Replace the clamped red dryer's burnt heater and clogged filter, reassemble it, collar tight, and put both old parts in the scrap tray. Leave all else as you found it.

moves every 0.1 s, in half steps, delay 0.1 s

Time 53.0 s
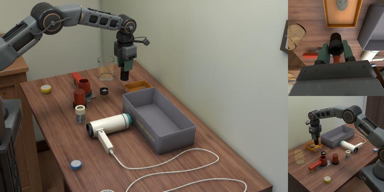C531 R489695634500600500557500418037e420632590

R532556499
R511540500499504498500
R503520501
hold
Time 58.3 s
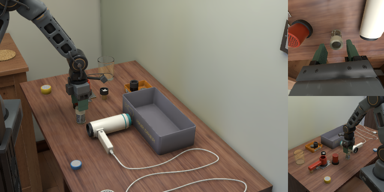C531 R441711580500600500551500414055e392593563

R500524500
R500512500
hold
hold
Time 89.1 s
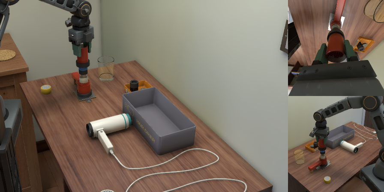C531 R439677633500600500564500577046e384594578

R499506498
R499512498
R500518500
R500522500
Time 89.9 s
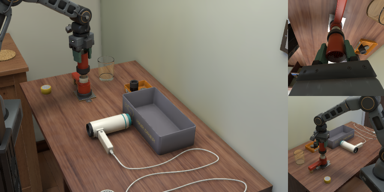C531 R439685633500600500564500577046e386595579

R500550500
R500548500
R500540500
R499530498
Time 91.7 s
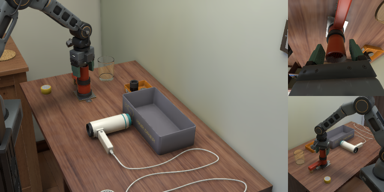C531 R439700633503600498561500579070e391600585

R494504500483466472500
R494504500485462469500
R493504498484462468500
R495504498487462464500
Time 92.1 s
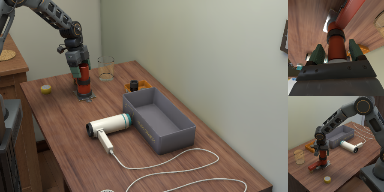C531 R437701633524596490538500592070e387599586

R496504499490462465500
R497504499491460465500
R497506499495460463500
R498512501498464467500
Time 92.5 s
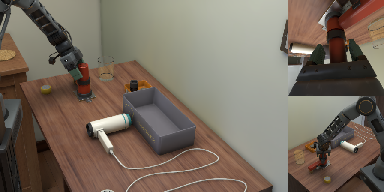C531 R437702633552585495510500599070e382597587

R502522499500470470500
R503530501501478480500
R503530503501488491500
R503522501
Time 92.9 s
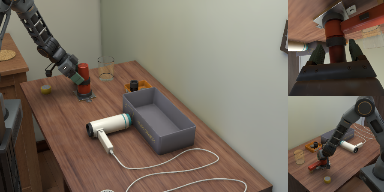C531 R437707633566575507490500600070e381598590

hold
hold
hold
hold
R502500499500500500482
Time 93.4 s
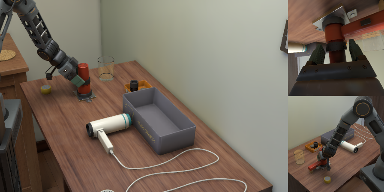C531 R437709633566574507490500599070e382600591

hold
R500500500
hold
hold
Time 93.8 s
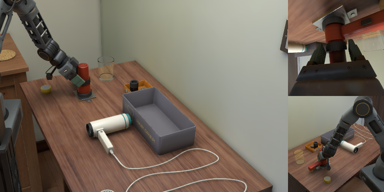C531 R437709633566574507490500599061e382600591

hold
R500500500500504500500
R501500502500516500495
R501500502500532500500
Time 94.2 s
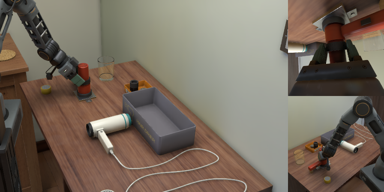C531 R437709633567574505492500600056e382600592

R503500503499556498500
R503500503499576498500
R503500503499584498500
R503500503499586498500
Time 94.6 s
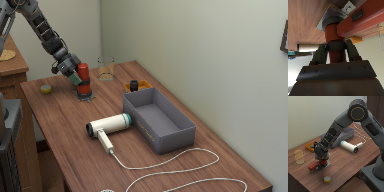C531 R437709634562575475537500593056e383605598

R503500503499588498500
R504500501499588498500
R504500501501586497500
R504500501499588498500
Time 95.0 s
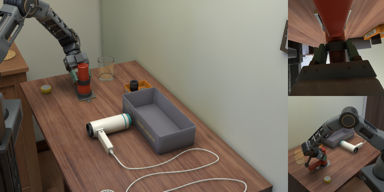C531 R438709634533574442586501550056e389616606

R504500499499588498500
R504502499499588498500
R503502497499588498500
R503502497499588498500
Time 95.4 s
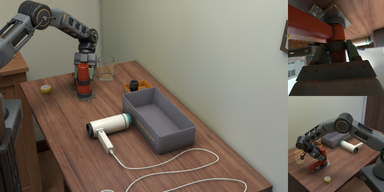C531 R439709635490574434599501487056e400628609

R502502495499588498500
R501502496499588498500
R501502496497588499500
R501500496497588499500
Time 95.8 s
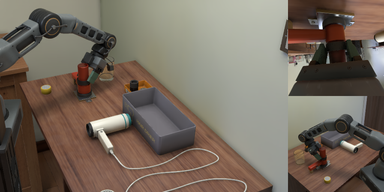C531 R440709634452575454570501429056e410634604

R498500494497588499500
R499500496497588499500
R497500497496588499500
R497500497496588501500
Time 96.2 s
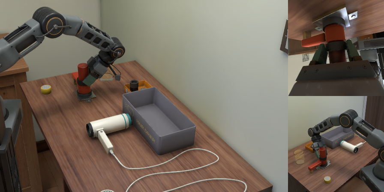C531 R440709633434575493512501401056e415629595

R497500497496588501500
R495500498496588501500
R495500498496588501500
R496500499496588501500
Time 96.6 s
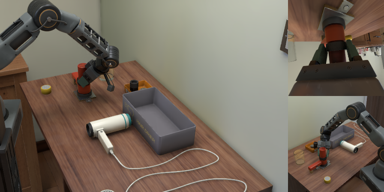C531 R440710632443574536448501415056e414618584

R496500499496586501500
R494500502498588501500
R494500502498588501500
R494500502499584503500
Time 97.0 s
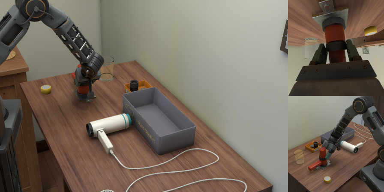C531 R439710631477574563407501465056e407607577

R496500501499564503500
R497500503497542503500
R499500503499520503500
hold
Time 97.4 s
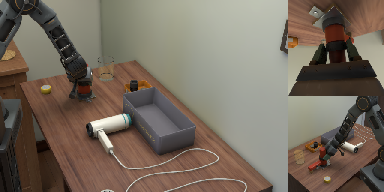C531 R438710631505574567400501507056e399600576

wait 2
R501500502501500502510
hold
R499500503
hold
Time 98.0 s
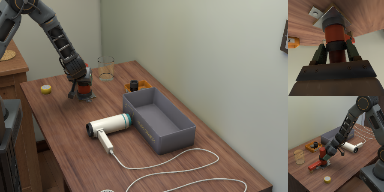C531 R438710631506574567400501508056e399600576

hold
hold
R500500500498490501500
R502500499500474500500
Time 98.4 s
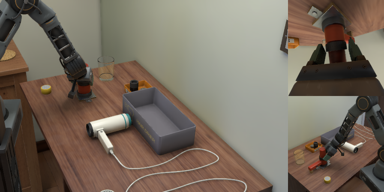C531 R438710632505574567400500508066e399600576

R503500503502450499500
R503500503500422500500
R505500502500404500500
R504502501500398500500
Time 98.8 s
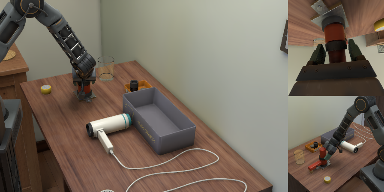C531 R439709632481574564404500471066e405604576

R502502499500398500500
R501500502500398500500
R499500504500398500500
R499500504500400500500
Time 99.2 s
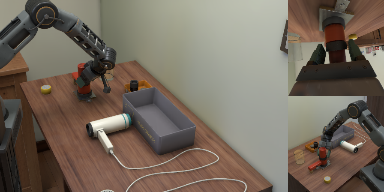C531 R440710632442574533451500413066e414617584

R499500504500400500500
R499500504500400500500
R498502505500398500500
R497500503500398500500
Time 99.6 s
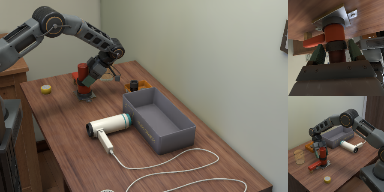C531 R440710633435575484524500403066e415630596

R497500503500400500500
R497500503500400500500
R494500502500398500500
R494498502500398500500
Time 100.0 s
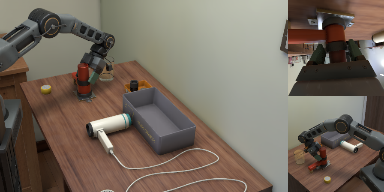C531 R439710634464574444584500446066e408634606

R496498499500400500500
R497500499500400500500
R497500499500398500500
R496498499500400500500
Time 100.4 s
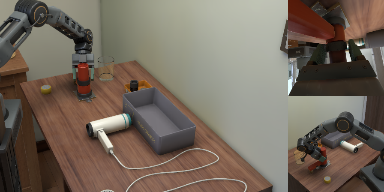C531 R438710634513574434598500519066e395624609

R495498498502400499500
R497498497502400499500
R497500497500414500500
R497502497500438500500
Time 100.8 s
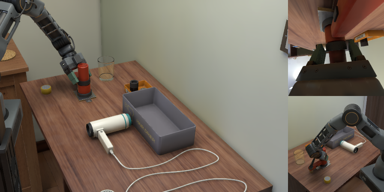C531 R438709634555574462558500582066e385610603

R499502498500464500486
R500500500500486500500
hold
R500500500500500500500
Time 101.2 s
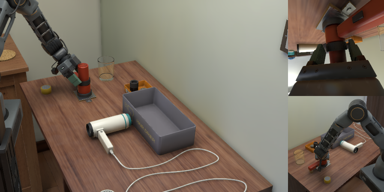C531 R437710633564574480529500596066e383605598

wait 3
R500500500500500500494
hold
hold
R502500499500514500500
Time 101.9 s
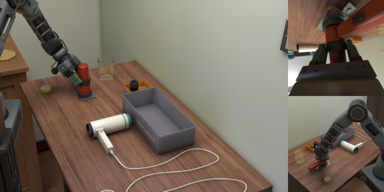C531 R437710633564574480529500596057e383605598

R503500501500532500500
R503500501500558500500
R503500503500576500500
R505500502499584498500
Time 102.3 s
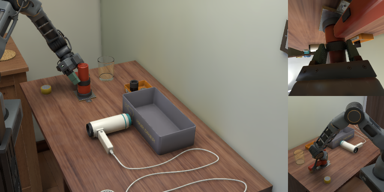C531 R437710634554575462557500582057e384608602

R504500501499586498500
R504500501499588498500
R504500499499588498500
R504500499501588497500
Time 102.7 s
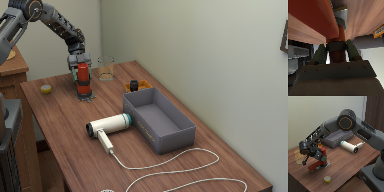C531 R438710635520574436595501531057e392620608

R503500497501588497500
R503500497499586498500
R502500495499586498500
R502500495499588498500
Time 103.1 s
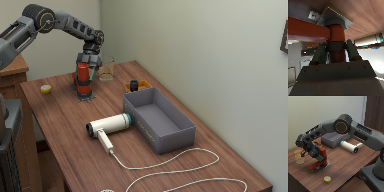C531 R439710634473575439591501460057e405633607

R501500496497588499500
R500500494497588499500
R498500494497588499500
R498500494497588499500
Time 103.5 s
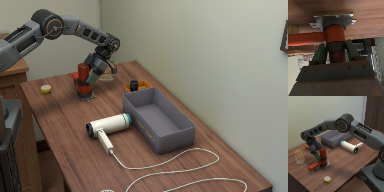C531 R440710634444575464555501416057e412634602

R498500494496586501500
R496500495496586501500
R497500497496588501500
R495500498496588501500
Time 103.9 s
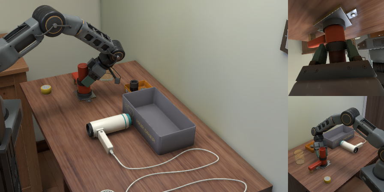C531 R440710633433574505494501400057e416627592

R495500498498588501500
R495500498498586501500
R496500499496586501500
R494500500497586503500
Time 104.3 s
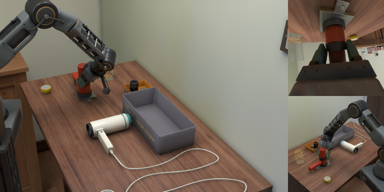C531 R440710632450574545434501425057e413615582

R494500502499588503500
R495498504499586503500
R495498504499582503500
R497500503499564503500
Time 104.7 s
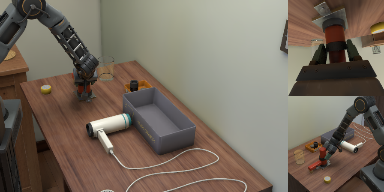C531 R439710631487574566402501480057e405605576

R497500503499542503500
R499500503499520503500
R499500503501506502500
hold
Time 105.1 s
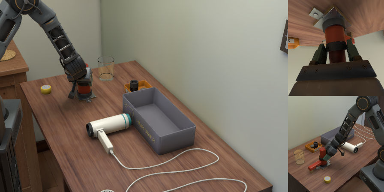C531 R438710631505575566400501507057e399600576

hold
R499500503501500502510
hold
hold
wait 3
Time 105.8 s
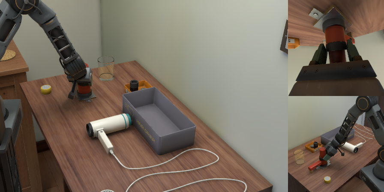C531 R438710631506574567400501508057e399600576

R500500500501498502500
R503500501500484500500
R503500501500466500500
R503498503500440500500
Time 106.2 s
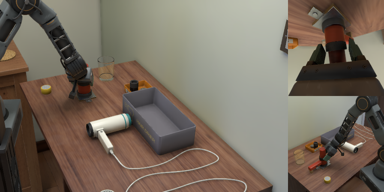C531 R438710632502574567400500503067e400601576

R503498503500420500500
R503502501501410502500
R504502499501408502500
R503502501500408500500
